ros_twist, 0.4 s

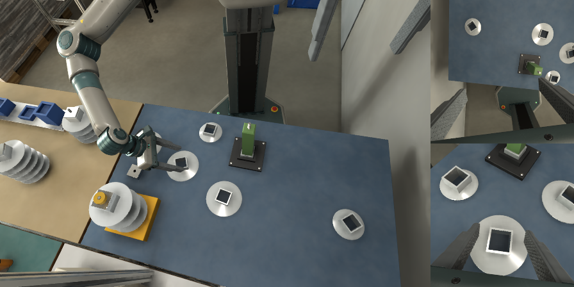R 541 -315 75, -10 57 -82, 99 17 0, 80. L 580 114 570, 0 0 -100, 0 -100 0, 128. Camera 909 -105 875, -47 -8 -88, 2 100 -10

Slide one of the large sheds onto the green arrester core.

right_twist: {linear: {x: -0.001, y: -0.002, z: -0.001}, angular: {x: 0.00, y: 0.00, z: 0.00}}
right_gripper: {position: 0.080}
left_twist: {linear: {x: 0.001, y: 0.001, z: 0.000}, angular: {x: 0.00, y: 0.00, z: 0.00}}
left_gripper: {position: 0.128}
